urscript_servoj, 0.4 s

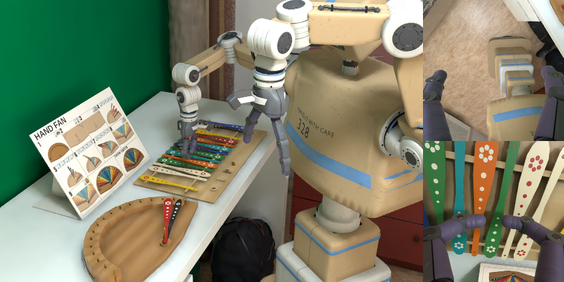R joints 99 92 -114 110 -74 -6 59, 233 -535 776, 0 0 -100, 67 74 0, 19, tips 0 -18 130, 0 17 130. L joints 165 0 -144 84 -51 77 -106, 373 167 1168, 0 0 -100, 0 -100 0, 126, tips 0 75 146, 0 -74 147. Torso joints 437. Base. Camera 887 960 1678, -39 -80 -46, -90 45 0
servoj([1.7358, 1.6127, -1.9883, 1.9123, -1.2933, -0.1031, 1.0262]) # right
rq_move(217) # right
set_thumb([0.000, -0.018, 0.130]) # right
set_index([0.000, 0.017, 0.130]) # right
servoj([2.8731, 0.0002, -2.5204, 1.4601, -0.8939, 1.3439, -1.8541]) # left
rq_move(0) # left
set_thumb([0.000, 0.075, 0.146]) # left
set_index([0.000, -0.074, 0.147]) # left
set_torso([0.437])
set_base([0.000, 0.000, 0.0000])

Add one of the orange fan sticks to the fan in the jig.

servoj([1.7219, 1.6645, -1.9807, 1.8682, -1.2862, -0.0973, 1.0636]) # right
set_base([0.000, 0.000, -0.0002])
